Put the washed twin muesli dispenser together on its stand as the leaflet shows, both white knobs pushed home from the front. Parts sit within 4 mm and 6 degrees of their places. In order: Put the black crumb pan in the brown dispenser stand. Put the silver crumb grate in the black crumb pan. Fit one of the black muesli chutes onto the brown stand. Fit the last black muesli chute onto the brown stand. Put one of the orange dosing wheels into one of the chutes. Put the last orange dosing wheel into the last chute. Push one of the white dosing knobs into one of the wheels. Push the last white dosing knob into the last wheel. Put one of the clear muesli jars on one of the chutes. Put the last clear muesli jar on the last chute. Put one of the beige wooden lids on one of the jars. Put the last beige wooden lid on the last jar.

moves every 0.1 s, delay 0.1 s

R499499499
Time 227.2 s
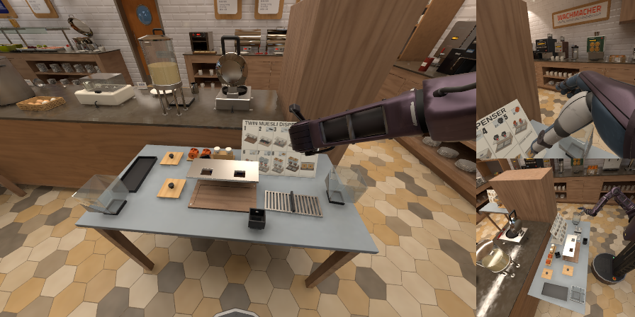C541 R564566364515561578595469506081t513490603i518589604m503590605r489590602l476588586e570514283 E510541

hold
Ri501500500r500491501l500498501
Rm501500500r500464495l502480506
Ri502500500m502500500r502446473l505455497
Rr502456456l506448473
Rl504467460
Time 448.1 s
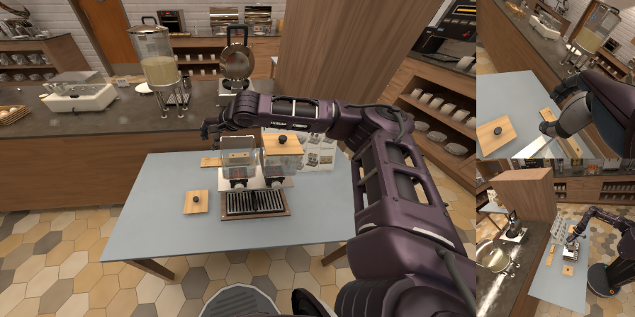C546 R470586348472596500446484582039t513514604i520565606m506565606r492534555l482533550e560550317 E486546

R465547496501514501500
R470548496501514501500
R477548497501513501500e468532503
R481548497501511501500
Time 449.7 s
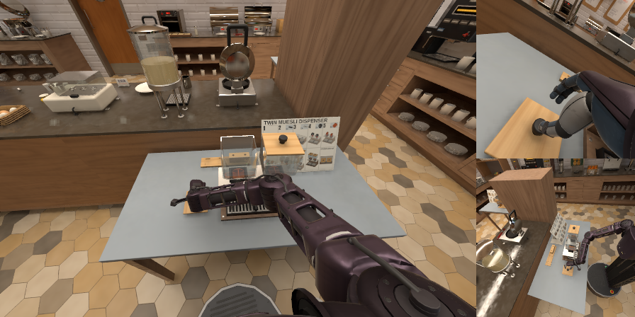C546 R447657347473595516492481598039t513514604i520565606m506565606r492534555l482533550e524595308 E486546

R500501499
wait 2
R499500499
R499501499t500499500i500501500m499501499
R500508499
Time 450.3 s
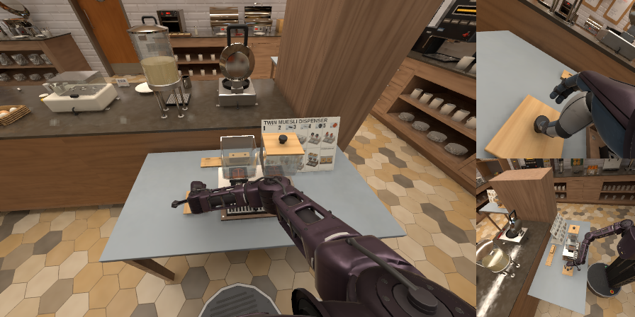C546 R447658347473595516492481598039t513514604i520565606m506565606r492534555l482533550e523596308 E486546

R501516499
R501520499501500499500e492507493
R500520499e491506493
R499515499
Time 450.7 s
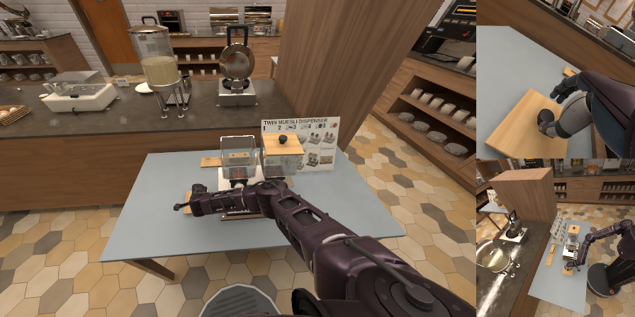C546 R447665347473595517492481598040t513513604i520566606m505566605r492534555l482533550e521598306 E486546

R500512499
R500506499
hold
hold
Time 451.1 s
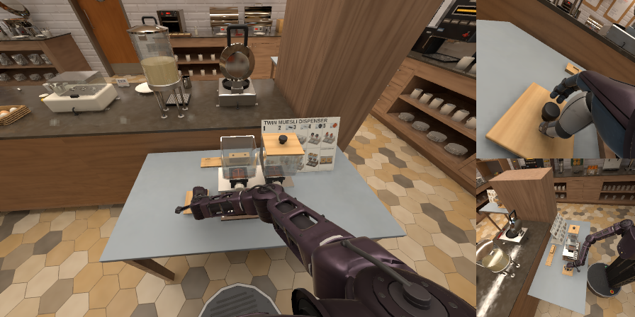C546 R447668347473595517492480598041t513513604i520566606m505566605r492534555l482533550e520600304 E486546

hold
Rt500505500i500494500m500496500
hold
Ri500494500m500496500
Rt500504500i500494500m500496500
Rt500504500i500494500m500496500
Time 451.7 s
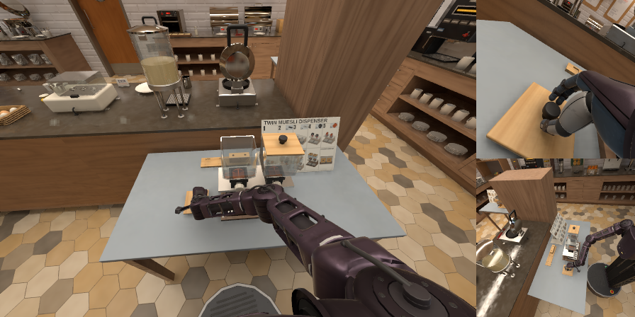C546 R447668347473595517492480598031t513517604i520559606m505562605r492534555l482533550e520600304 E486546

Ri500494500m500496500
Rt500504500i500494500m501496501
Rt500499500i500499499m501496500
Rm500495500
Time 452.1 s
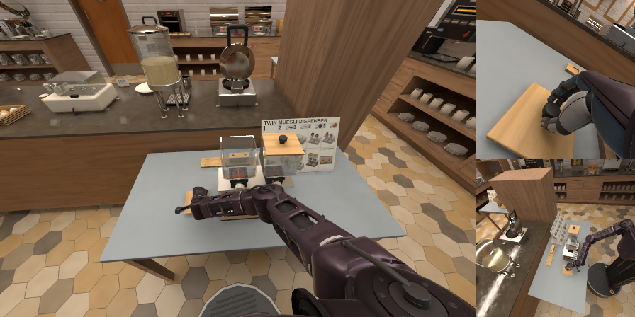C546 R447668347473595517492480598023t513520605i521555606m505557605r492534555l482533550e520600304 E486546

Rt500504499i499495499m500498499
Rt501515497i499491498m499496498r500500499l500500498
Rt501519495i498489497m500494497r500500497
R500497499i498490497
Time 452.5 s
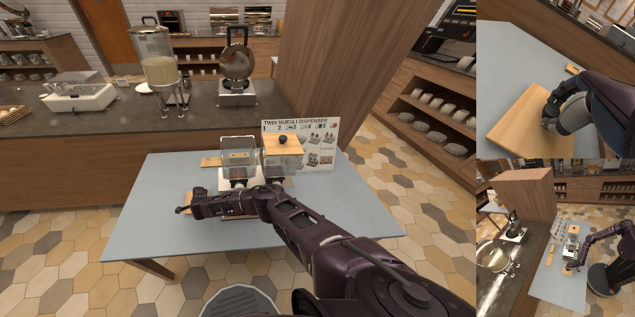C546 R447668347473595517492481598021t513520604i521553606m505555605r492534555l482533549e520600304 E486546

R500493500l501500498
R499486500r500500498
R499481500r500500498l501500498
R500478499
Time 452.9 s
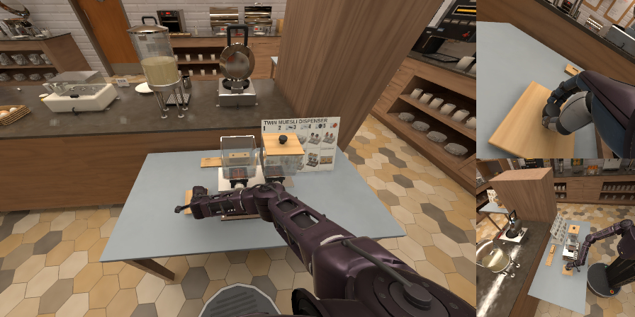C546 R447665347473595517492481598020t512522604i520553605m505555605r492534552l483533547e521598306 E486546

R500479499t502517495m499493497r500500498l500500498
R499484499t502519494i498489497m499492497r500500498l500500498
Rt503521493i498488496m499491496r500500498
Rt503522493r499501498l500501499
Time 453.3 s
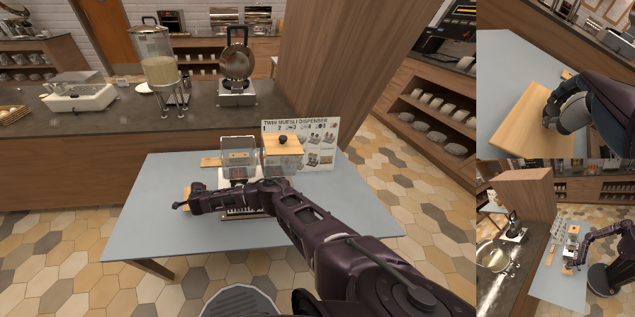C546 R447658347473595517492480598019t512522604i520553606m505555605r492534550l483533545e523596308 E486546

Rl500501499
hold
R500497498
R500488498e503492506
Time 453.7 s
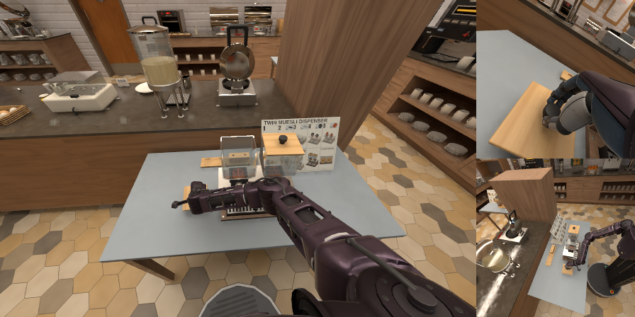C546 R447658347473595517492481598019t512522604i520552606m504555604r491534548l482534544e524596308 E486546

R501476498500498500500i498488496r500501499l500501499e508486510
R501463497499494500500e515478515
R502453496499490500500e521473517
R503445496499486500500e524465519
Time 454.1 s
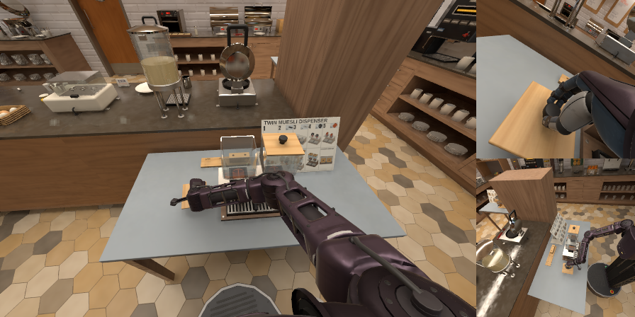C546 R448648346473595515487481597019t512522604i520552606m504555604r492535547l482535543e529589313 E486546

R503441496499484500500e525460518
R503439497499483500500e525458516
R503440497499482499500e523457513
R504441498499482499500e523456510
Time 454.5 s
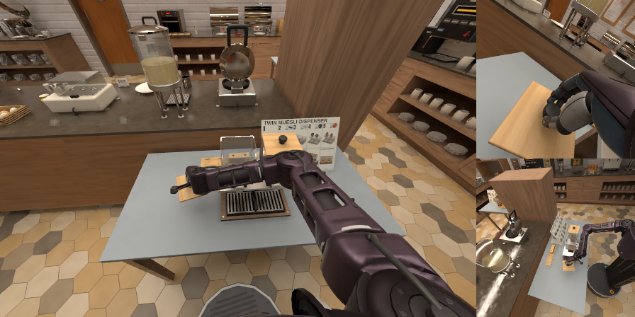C546 R449626345470595508467482593019t512522604i520552606m504555604r492535547l482535543e538573319 E486546

R504441498499481499500e521454507
R505441499499480500500e521452504
R505441499499479500500
R507443500499479500500
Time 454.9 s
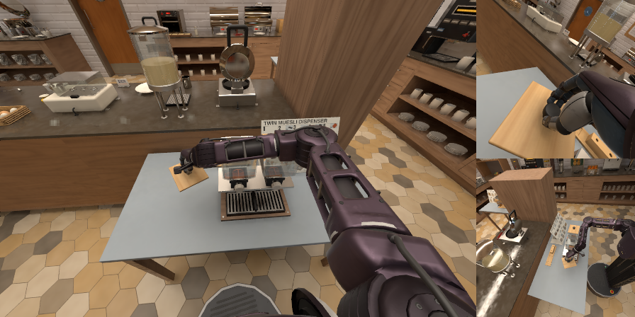C546 R451606345470596499445483582019t512522604i520552606m504555604r492535547l482535543e545557321 E486546

R508446501499479499500
R511451503499480499500
R512456503499480499500
R514463503499482499500
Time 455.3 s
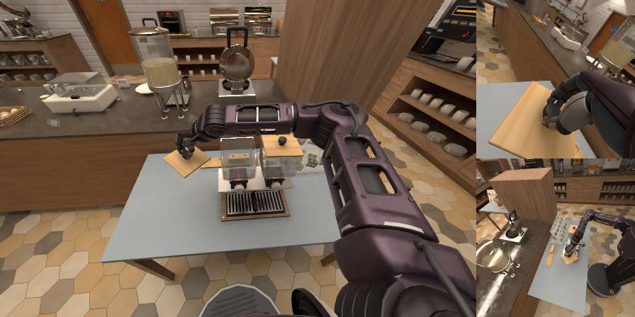C546 R455587345473596490425485564019t512522604i520552606m504555604r492535547l482535543e551545319 E486546

R514471502499484500500
R516478502499485500500
R519483502500485499500
R525487503500484499500t502522492m501492497r500501500
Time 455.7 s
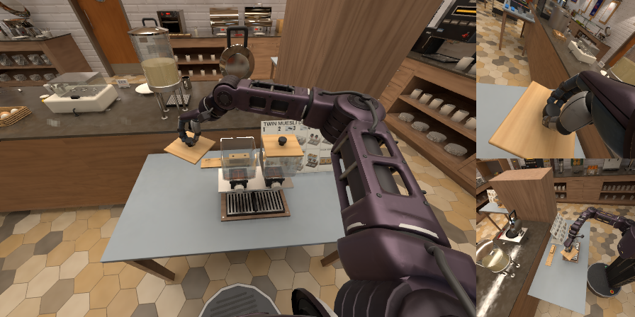C546 R461576346476596484413486547019t512522604i520552606m504555604r492535547l482535543e554544319 E486546

R532489503500483499500
R540493503499481499500
R546496504500480498500
R548500505500480498500
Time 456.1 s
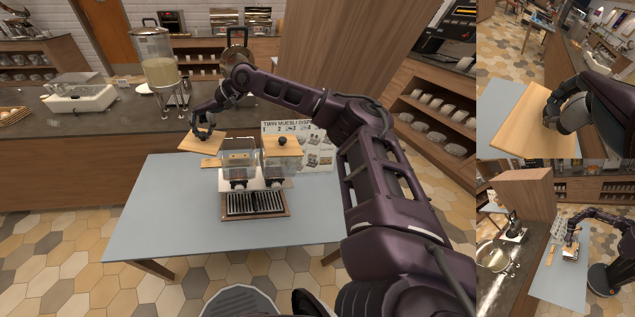C546 R475573348482596478404487525019t512523604i520553606m505556605r492536547l482535543e560548317 E486546

R545502504500482499500e513503495
R540505504500485499500e513498494
R533506503500489498500e510495495
R523507501500493498500e508497496
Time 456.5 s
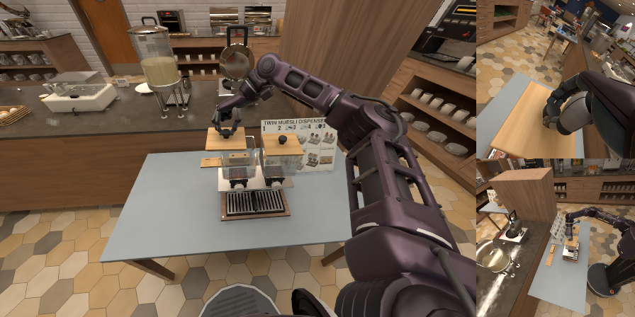C546 R492572350488596475401488503019t512523604i520553606m506556605r492536547l482535543e565547315 E486546

R515509500e507500497
R507507499e505498497
Rt504521493i498487495m499491497e502499499
R499499499
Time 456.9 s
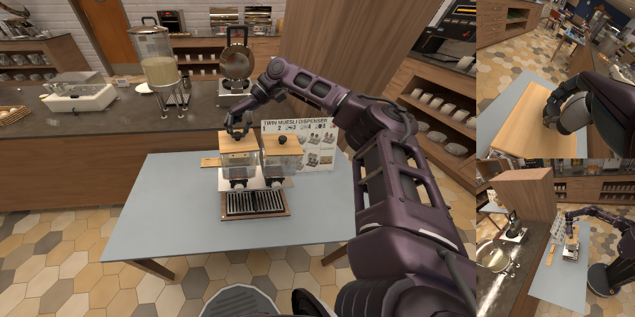C546 R497575350490596475401489499019t512523604i520553606m506556605r492536547l482535543e567546314 E486546

hold
hold
R499502498500503500500
R499505498501504499500
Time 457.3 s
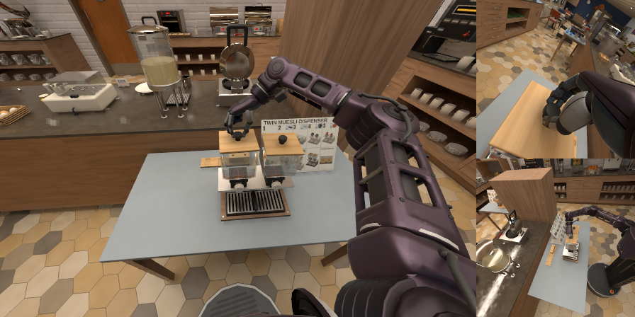C546 R497575350490596475401490499019t512522604i521552605m505555605r492536547l482535543e567547314 E486546

R500507498501504499500
R500507499
R499507499
R499506499
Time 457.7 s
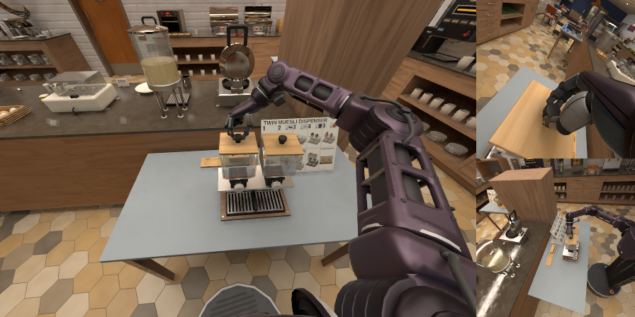C546 R497578350490596476401490503018t512523604i521552605m504555605r492536547l482535543e568548314 E486546

R499505498
R499505498
hold
hold
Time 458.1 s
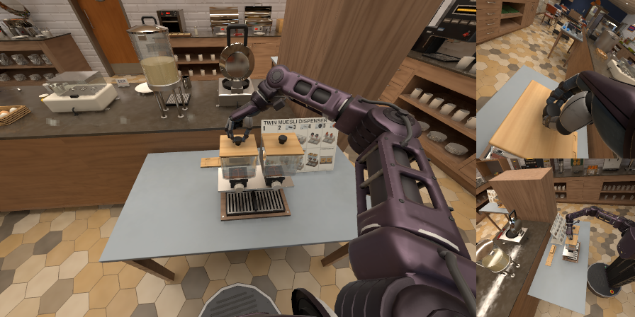C546 R497581350490596476401490503018t512523604i521551605m504555605r492536547l482535543e568549314 E486546

hold
R499500499t503517495i498491497m500493498
Rt501506499i499497499m500498499
Rt500499500i500501500m500501500
Rt500497500i500503500m500503500
Rt500495500i500505500m500505500
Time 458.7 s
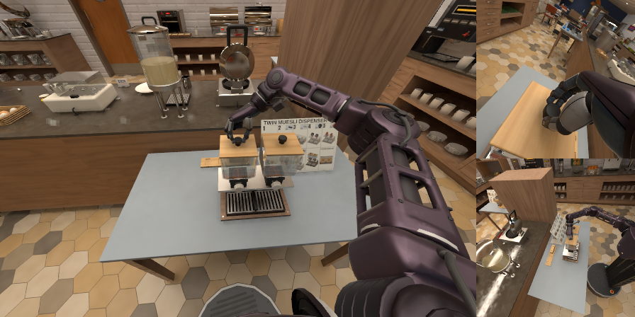C546 R497581350490597476401490503022t512520604i521554606m504557605r492536547l482535543e568549314 E486546

Rt500484500i501520499m500517500r500500501l500500502
Rt500474500i499530499m500527500r500498505l500499503
Rt501473498i499528499m501527500r500499504l501498505
Rt501483498i498516499r500497504l500499503
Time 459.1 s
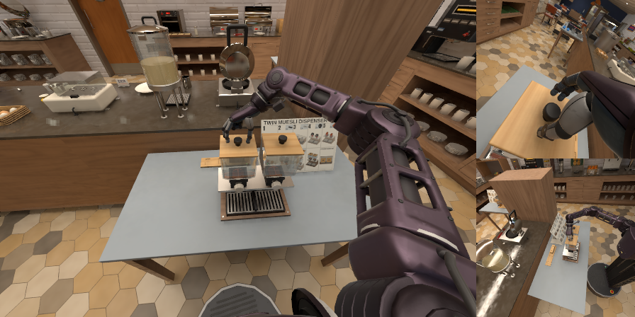C546 R497581350490596476401490503073t512497605i521582605m505582606r492535551l482534546e568549314 E486546

Ri499506499r500498503l500500503
Ri499503500r500499503l500500501
Rl500500501
Ri500501500l500500501
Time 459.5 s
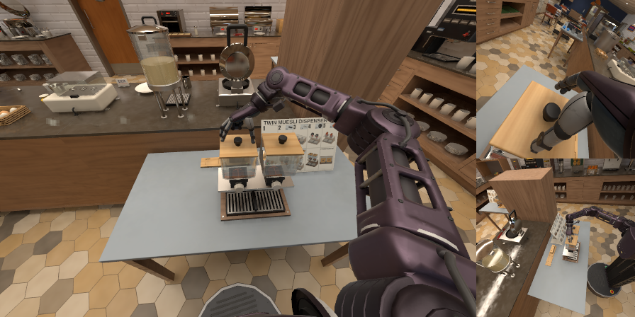C546 R497581350490596476401490503081t513490603i520589604m505590605r492533554l482533548e568549314 E486546

Rr500501501
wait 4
R499498498
R499493498
R500487499
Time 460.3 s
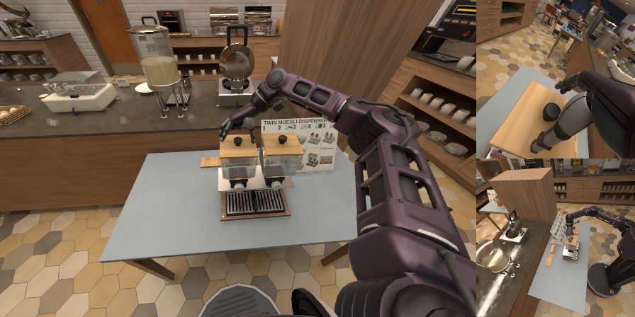C546 R497581350490596476401490503081t513490603i520589604m505590605r492534555l482533549e568549314 E486546

R499480499
R499476497
R499476491e503487497
R501478483e509487494
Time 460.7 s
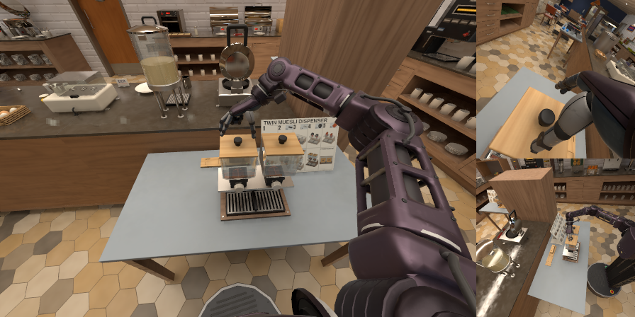C546 R497573350490596476401490503081t513490603i520589604m505590605r492534555l482533549e568545313 E486546

R502477474
R502474466
R502472461
R502474460
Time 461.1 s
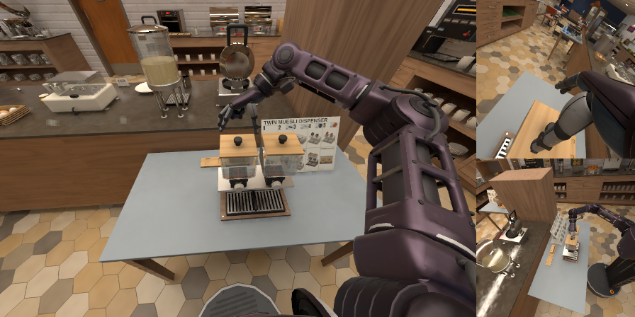C546 R498564340490597476401490503081t513490603i520589604m505590605r492534555l482533549e575540309 E486546

R502479463
R501484467e515492488
R501489474
R500492481
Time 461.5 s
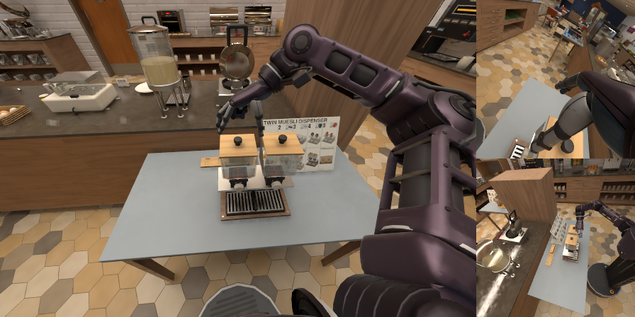C546 R499557327490597476401490503081t513490603i520589604m505590605r492534555l482533549e580537305 E486546

R500496489
hold
hold
hold
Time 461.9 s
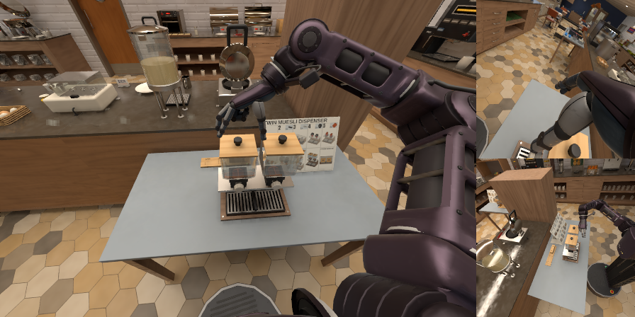C546 R500555323490597476401490503081t513490603i520589604m505590605r492534555l482533549e581537304 E486546

hold
hold
hold
hold
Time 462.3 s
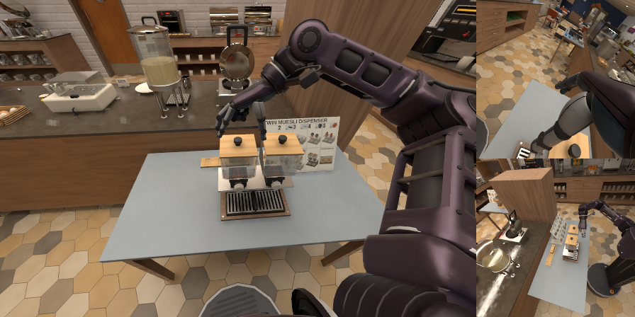C546 R499555323490596476401490503081t513490603i520589604m505590605r492534555l482533549e581537304 E486546

hold
hold
hold
hold
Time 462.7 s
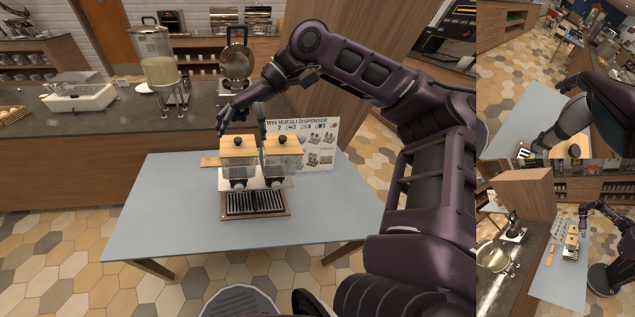C546 R499555323490596476401490503081t513490603i520589604m505590605r492534555l482533549e581537304 E486546

done
